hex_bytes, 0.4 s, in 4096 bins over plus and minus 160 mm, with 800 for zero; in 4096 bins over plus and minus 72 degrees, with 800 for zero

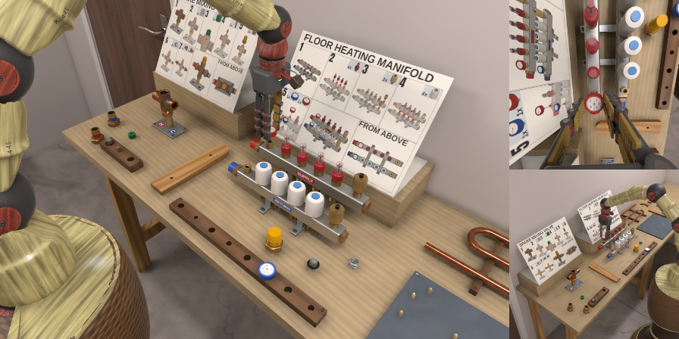R 41 586 864, 0 100 0, -68 0 -73, 39. Base. Camera 760, 0 65 76, 100 0 0

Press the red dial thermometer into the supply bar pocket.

80680B8A7800800800C77800800800
